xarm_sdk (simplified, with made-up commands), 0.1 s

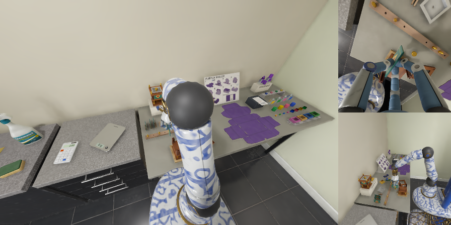R 449 11 183, 0 1 -100, 4 -100 -1, 1, tips 0 -10 146, 6 5 145, -5 5 146. Base. Camera 19 129 759, 68 -19 -70, -27 -96 0
arm.set_servo_cartesian([448.6, 10.6, 182.7, -179.2, 0.1, 2.1])
arm.set_gripper_position(3)
arm.move_thumb(0.0, -9.6, 146.1)
arm.move_index(6.2, 5.1, 145.5)
arm.move_middle(-5.4, 4.9, 145.8)
base.move(0.0, 0.0, 0.0)

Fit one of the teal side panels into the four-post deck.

arm.set_servo_cartesian([401.2, 0.7, 199.2, -179.3, 0.8, 1.1])
arm.set_gripper_position(34)
arm.move_thumb(0.0, 5.5, 137.5)
arm.move_index(-9.9, -6.0, 133.4)
arm.move_middle(12.6, -7.2, 132.8)
